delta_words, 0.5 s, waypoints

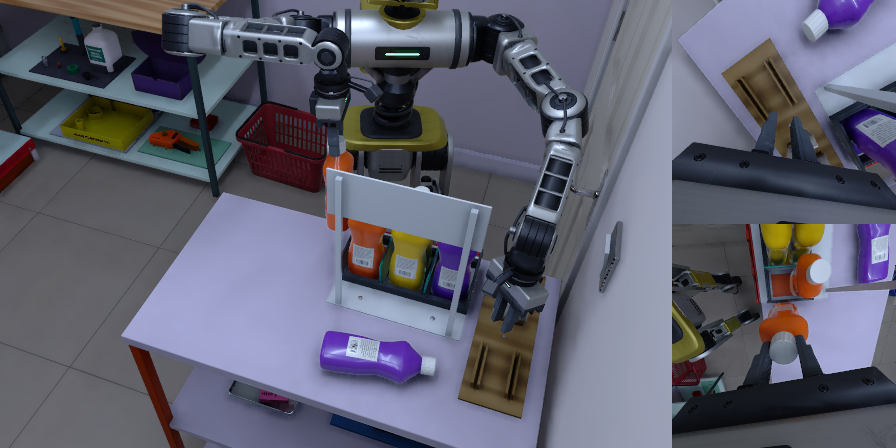R 1 819 1025, 5 100 -7, -19 -6 -98, 33. L 315 997 718, -10 99 -10, -42 5 90, 20. Base. Camera 1103, 0 72 70, 100 0 0

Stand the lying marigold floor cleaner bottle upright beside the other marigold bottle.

R right 33 up 22 away 14 tipaway 4 cw 32 tipright 2 close 9 L right 0
